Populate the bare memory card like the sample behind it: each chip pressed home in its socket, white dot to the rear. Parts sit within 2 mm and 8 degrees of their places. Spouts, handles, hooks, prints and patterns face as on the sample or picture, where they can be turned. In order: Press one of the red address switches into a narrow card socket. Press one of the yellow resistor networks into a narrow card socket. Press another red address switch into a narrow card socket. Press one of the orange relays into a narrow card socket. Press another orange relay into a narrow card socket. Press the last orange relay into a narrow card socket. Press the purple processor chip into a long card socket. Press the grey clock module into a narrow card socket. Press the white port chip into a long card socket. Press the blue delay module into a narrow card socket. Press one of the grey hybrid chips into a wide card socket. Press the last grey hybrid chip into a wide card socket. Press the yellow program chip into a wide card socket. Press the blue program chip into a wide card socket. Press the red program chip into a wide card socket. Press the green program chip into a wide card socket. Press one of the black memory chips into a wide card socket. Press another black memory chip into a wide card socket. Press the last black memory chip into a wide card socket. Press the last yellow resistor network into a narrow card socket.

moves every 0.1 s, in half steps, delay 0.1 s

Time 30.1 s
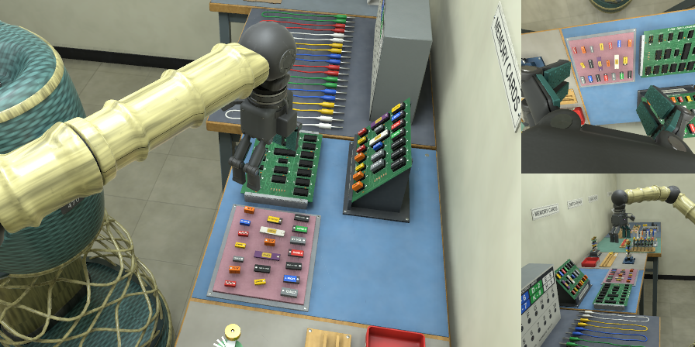C544 R502669429500600500555500583112e415616346

hold
R497504495500496500500
R490508484500490500500
R484526473500482500500
R482552465500474500500
R485570470500470500500
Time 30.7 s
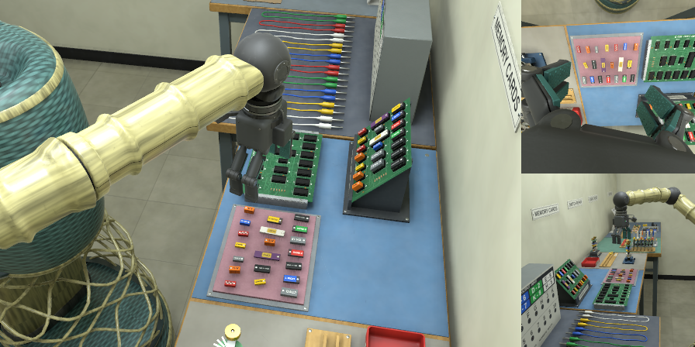C544 R499673425501600500546500589112e413618343

R492572481500470500500
R494560491500472500500
R497544497500474500500
R498526500500480500500
R500514502498488500500
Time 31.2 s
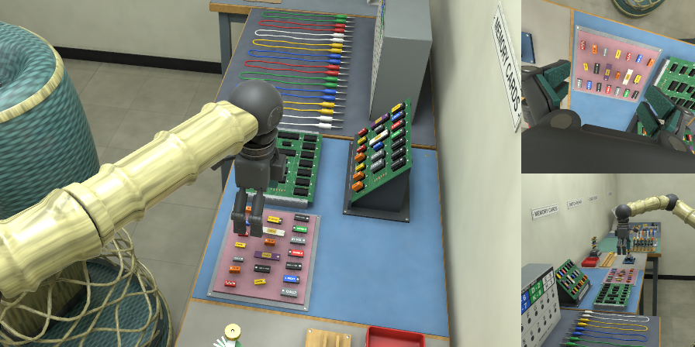C544 R497690421501600500519500598112e414630334

hold
R500500500500498500500
hold
hold
hold
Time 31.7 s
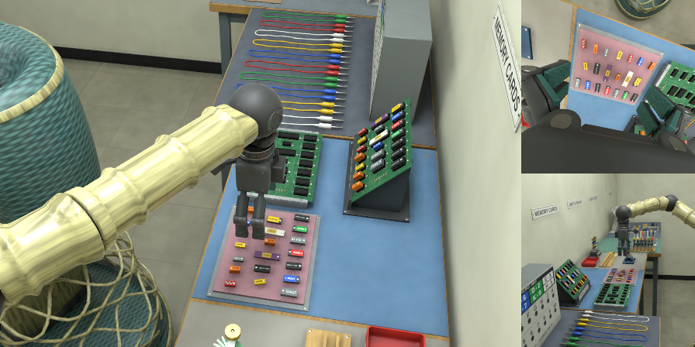C544 R497691421500600500517500599112e414631334

hold
R498500502500500500460
R494502511500500500460
R489508525500500500460
R480524541500498500460
R474544551500498502460
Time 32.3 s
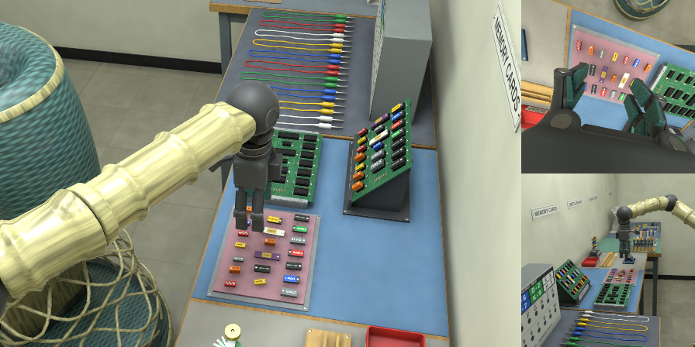C544 R495693426501600500516500599058e416630336

R477564546500498502460
R481576537500496500469
R489572523
R492562512500498500500
R495546507
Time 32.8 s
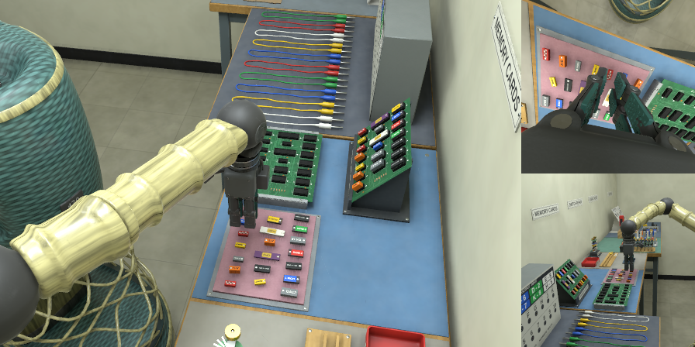C544 R491710435500600500514500599016e421635338

R499532504502498500500
R500516500
R500506498500498500500
hold
hold
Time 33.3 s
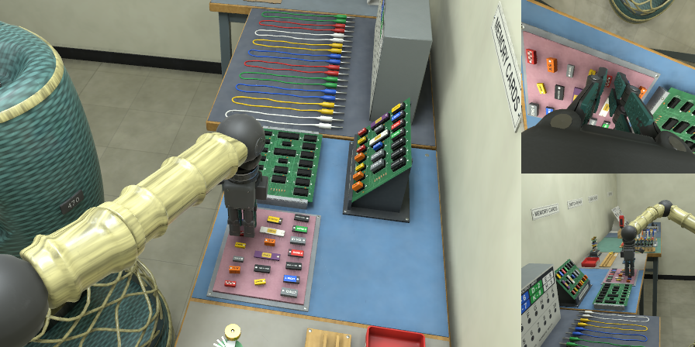C544 R490716435500600500512500599016e423639337

hold
R500500500
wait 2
R500506500
R500514500500502500500
R500516500
R500514500
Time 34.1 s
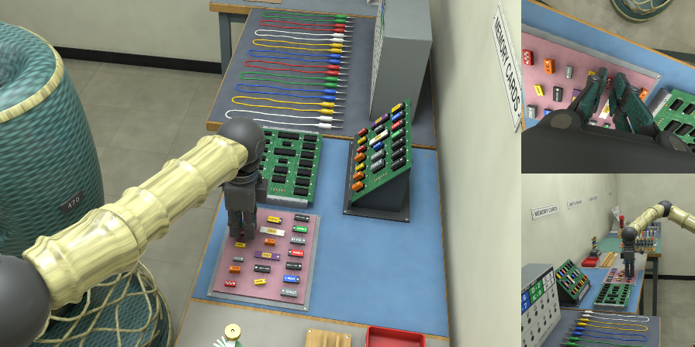C544 R490718435500600500513500599016e424639337

R500508500
R500504502500500500484
hold
hold
hold
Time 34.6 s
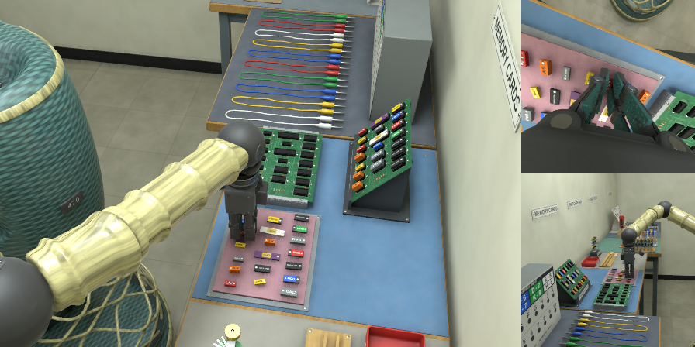C544 R490720435500600500513500599010e424640337

hold
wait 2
Re502520491
Re507540484
Re511552483
Re513556487
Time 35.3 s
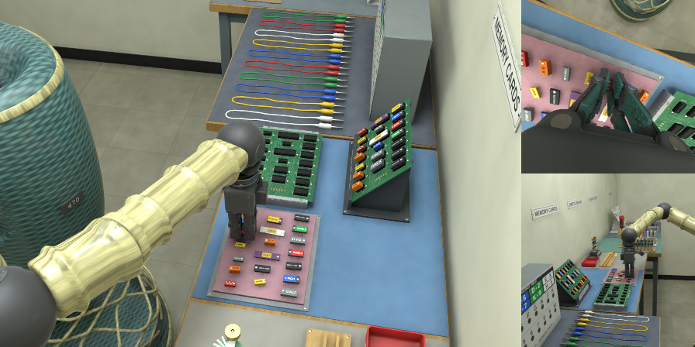C544 R490720435500600500513500599010e426648335

Re512556487
Re512554491
Re510554490
R498490500e507536494
R498478502
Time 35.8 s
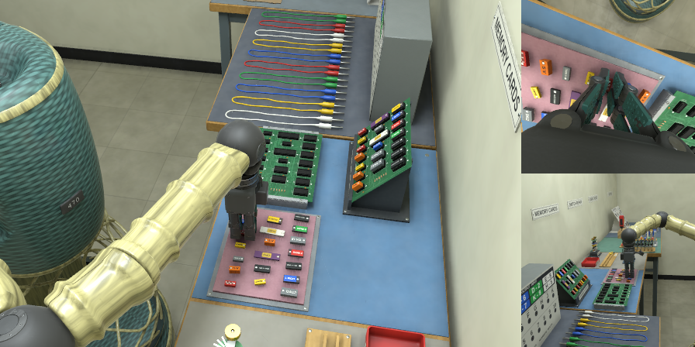C544 R490720435500600500513500599010e428660332

R503462522500516500500
R508448547500540500500
R514458573498562500500
R515478589500578500500
R515490597500586500500
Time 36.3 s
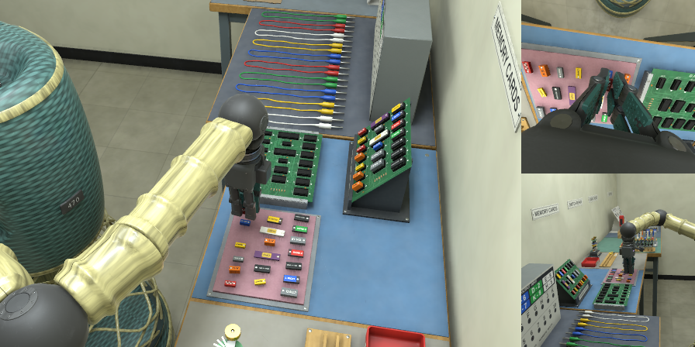C544 R492710444500600500540500592010e433653340

R515494599500590500500
R516498601502592498500e541460585
R516500603502594498500
R516500603502596498500
R517500605500598500500
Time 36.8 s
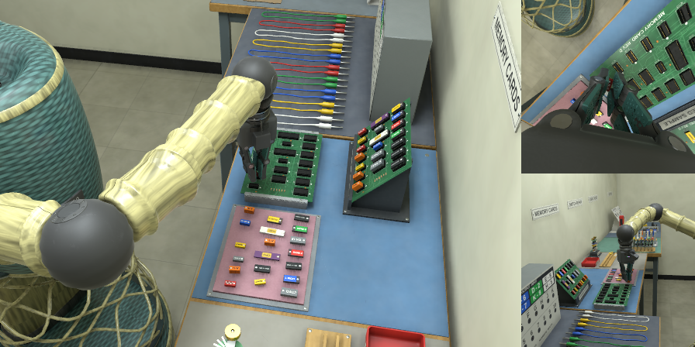C544 R496709472500600500596500529010e445640364

R517500607500598500500
R518500602502598498500
R515500589502592498500e517478586
R511498577502588498500e512484575
R510506565502592498500e502474573
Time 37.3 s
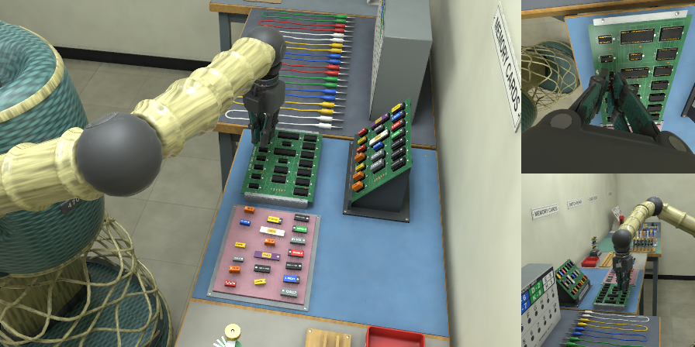C544 R501709502499600499576500435010e452628397

R508512558500598500500e494464575
R507516543500598500500
R506518525500592498500e491472543
R502516510502572498500e503500512
R498510502502544500500e507512496
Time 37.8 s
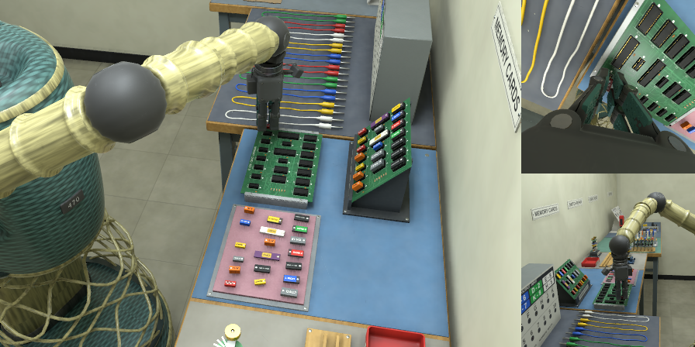C544 R503713514500600499498499400010e451622411

R500504500500522500500e503508495
R500500500500508500500
hold
hold
hold
